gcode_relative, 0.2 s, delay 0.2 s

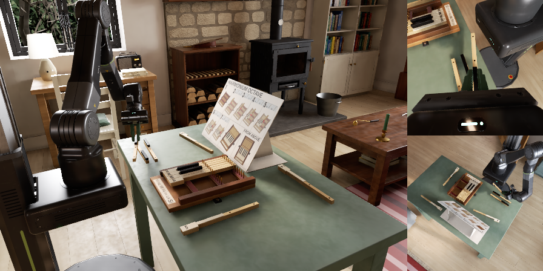R 291 178 79, -23 -66 -72, -94 33 0, 10. Base. Camera 14 -1006 581, 42 82 -39, 89 -46 -3

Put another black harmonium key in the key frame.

G91 G1 X7.7 Y-17.8 Z4.7 A0.2 B0.0 C-12.5 S0.0
